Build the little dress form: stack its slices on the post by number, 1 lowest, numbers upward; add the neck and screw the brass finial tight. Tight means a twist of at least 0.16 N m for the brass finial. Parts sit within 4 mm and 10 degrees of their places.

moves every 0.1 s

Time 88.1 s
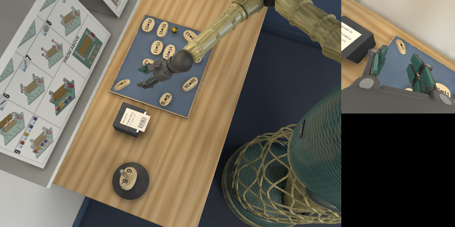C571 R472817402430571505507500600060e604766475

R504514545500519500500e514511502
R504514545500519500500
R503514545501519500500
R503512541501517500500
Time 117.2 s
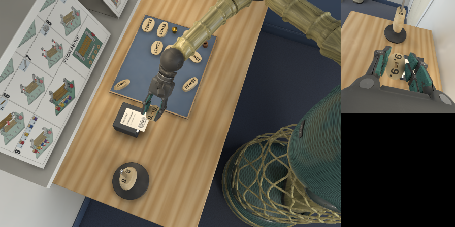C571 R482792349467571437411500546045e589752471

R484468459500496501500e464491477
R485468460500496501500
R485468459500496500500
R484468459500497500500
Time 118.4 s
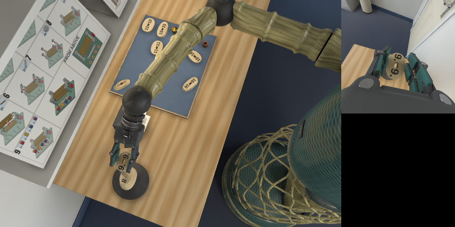C571 R461761295476571434406500534045e546737431

R491504477e488500479
R495505489
R498505497
R500504500
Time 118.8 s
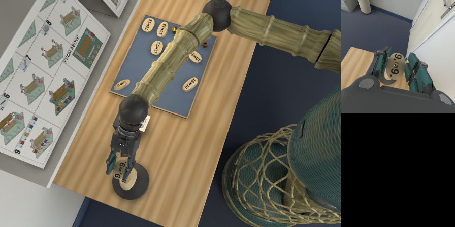C571 R459763290475571434406499534045e543737425

R500502500
hold
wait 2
R499504499
R498508497500500499500
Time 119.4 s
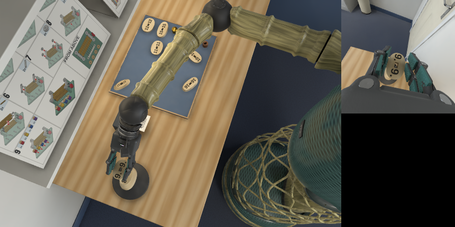C571 R459764290475571434406499534045e543738425

R499510498
R500510499
R500509500
R500510500
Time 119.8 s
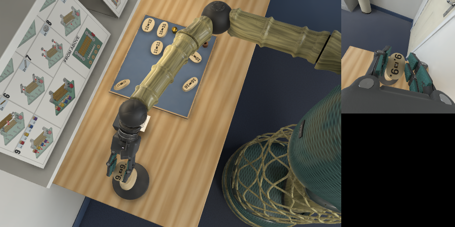C571 R458768289476571434406500534045e543740424

R500517500
R500527500
R500537500
R500544500e505526498
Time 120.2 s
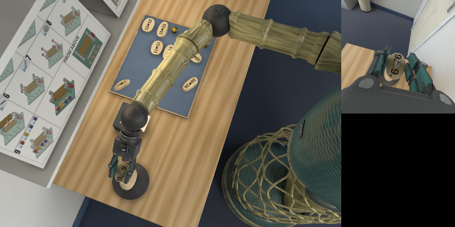C571 R458779289476571434406500534045e544745424

R500544500e506526498
R500541500e505521498
R500530500e503514498
R500519500e503511499
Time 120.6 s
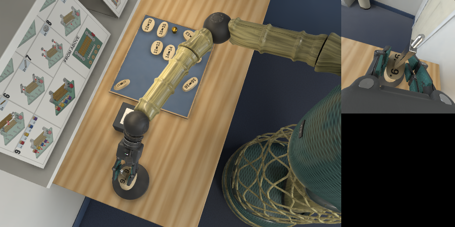C571 R458796289476571434406500534045e546755423

R500510500
R500505500
R500501500
hold
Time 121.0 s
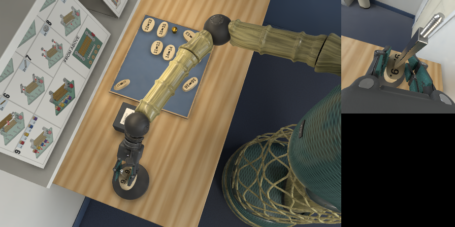C571 R458799289476571434406500534045e546757423

hold
R500501500500500500517
hold
hold
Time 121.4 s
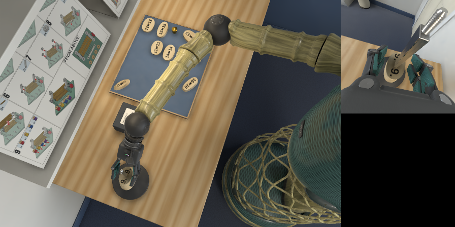C571 R458799290476571434406500534062e546757423

hold
R502497505
R505493515
R509488526
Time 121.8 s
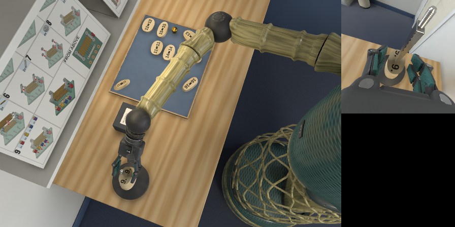C571 R460797294475571434406500534062e547756425

R513485534
R516486539500498500500
R518491543501496500500e524497536
R520498545500494500500e526502534
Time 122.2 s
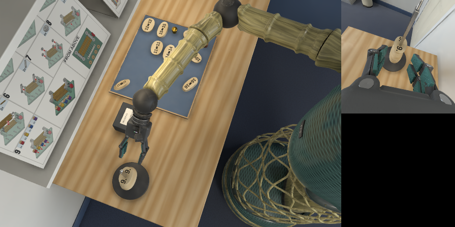C571 R467792311477571433405499531062e556753440

R522505546500492499500e529507533
R524509547500490499500e530508531
R525512546500489499500e531510529
R525514546500488499500e531510526
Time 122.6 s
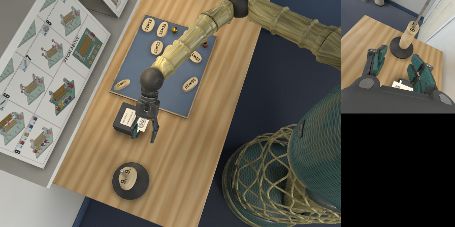C571 R477796331487571431402500518062e569756454

R524514546500488500500e530508524
R524514547500488500500e530506523
R525513546501488499500e528505521
R525514547501488499500
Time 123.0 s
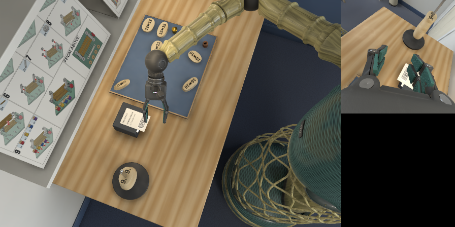C571 R487801351499571430400499501062e582759464

R525514546500488499500
R525514547500488499500
R524514547500489499500
R524514546500489499500e525502514
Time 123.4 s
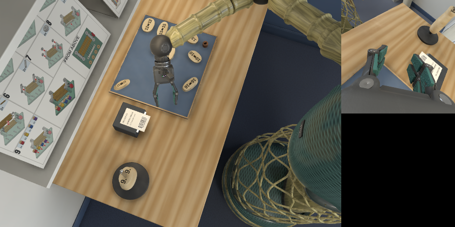C571 R498807372510570430401500485062e594759472

R524513546501488500500e524500513
R525514547501488500500e522498512
R525514547500488499500e521498511
R525514547500488499500e520498510
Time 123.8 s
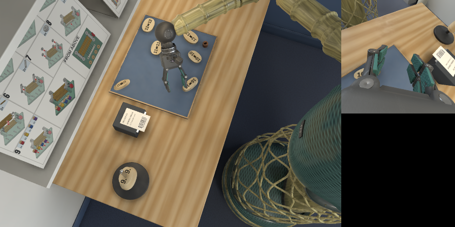C571 R508813392521570432405499469062e604759478

R524513547501488499500e518497509
R525514547501488499500
R525514546501488499500
R525514547501488499500
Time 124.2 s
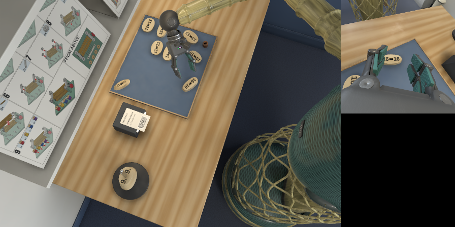C571 R519818412533571437412500453062e613757482

R524514547500488500500
R524514546500489500500e514500505
R523513543501489499500
R519510536501491499500
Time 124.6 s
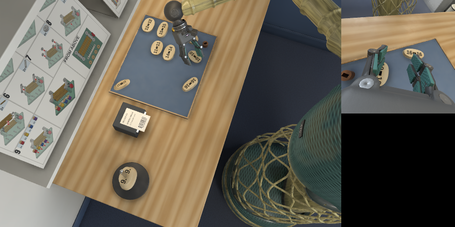C571 R529823431542571443420499440062e619756484

R514507527501493499500
R510505518501495500500
R506503511501497500500
R504502507500498500500
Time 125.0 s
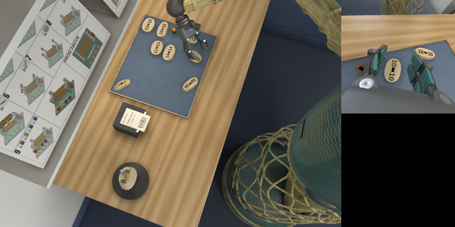C571 R533825438545571446423500436062e622754486

R502501504500498500500
R501501502
R501500501
hold
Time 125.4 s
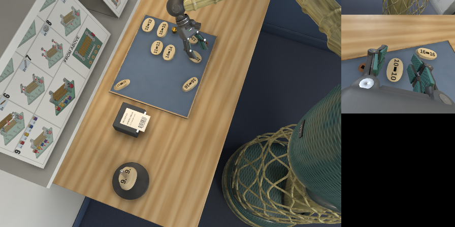C571 R533826440546571446424500435062e622754486

R500500500
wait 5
R500499499
hold
hold
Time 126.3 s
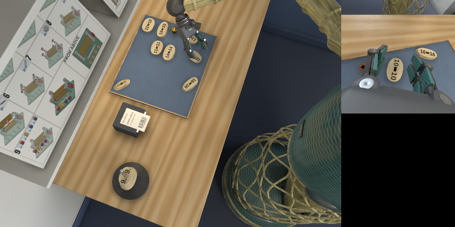C571 R533826440546571446424500435062e622754486

hold
R498507499500498500500
R496515498500497500500
R496519498
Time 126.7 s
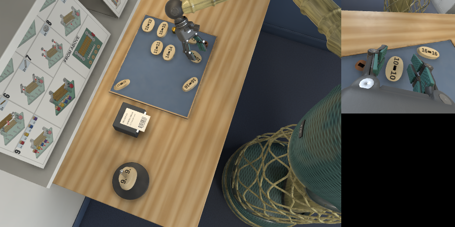C571 R532830439547571448426500433062e620755485

R498517499
R500512499
R500507500e499507498
R500504500
